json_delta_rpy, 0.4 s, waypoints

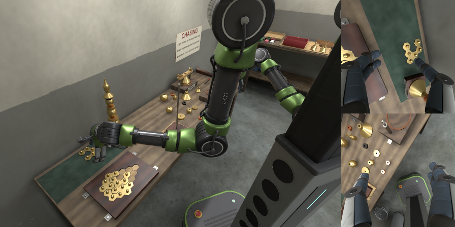R 474 -121 214, 32 6 -95, -32 -93 -17, 126, tips 0 -75 146, 12 74 147, -12 74 147. L 327 631 98, 21 36 -91, 94 18 29, 74, tips 0 46 146, 12 -45 147, -12 -45 147. Base. Camera -292 504 736, 74 -27 -61, -33 -94 2

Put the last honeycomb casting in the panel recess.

{"right": {"position": {"x": 0.1, "y": 0.2, "z": -0.1}}, "left": {"position": {"x": 78.1, "y": 41.0, "z": -23.3}, "rotation": {"roll": -20.2, "pitch": 10.9, "yaw": 2.6}, "thumb": {"thumb_x": 0.0, "thumb_y": 0.4, "thumb_z": -0.6}, "index": {"index_x": 0.0, "index_y": -0.7, "index_z": -0.3}, "middle": {"middle_x": 0.0, "middle_y": -0.9, "middle_z": -0.4}}, "base": {"forward": 0.2, "left": -0.1, "turn_left": 0.0}}
